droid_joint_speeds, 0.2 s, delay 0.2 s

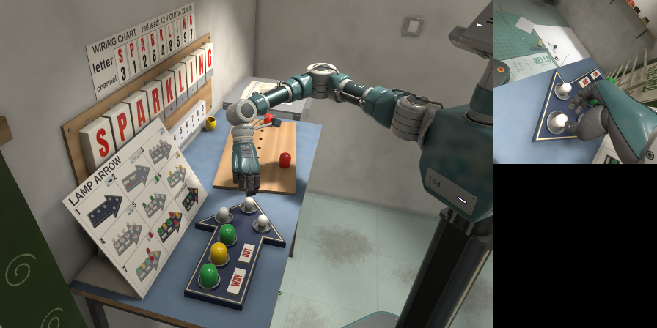R joints 87 83 -93 98 122 -67 -69, 449 -345 105, 1 0 -100, 26 97 0, 17, tips 15 31 125, 24 63 125, 6 63 125, -10 40 66, -22 39 60. Torso joints 701. Base. Camera 840 417 758, -37 -75 -55, -90 43 3

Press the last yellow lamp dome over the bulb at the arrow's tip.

[0.00, 0.01, 0.00, -0.01, 0.01, 0.00, -0.02, 0.82, 0.000, 0.000, 0.000, 0.000, 0.000, 0.000, 0.000, 0.000, 0.000, 0.000, 0.000, 0.000, 0.000, 0.000, 0.000, 0.000, -0.004, -0.024, -0.09]
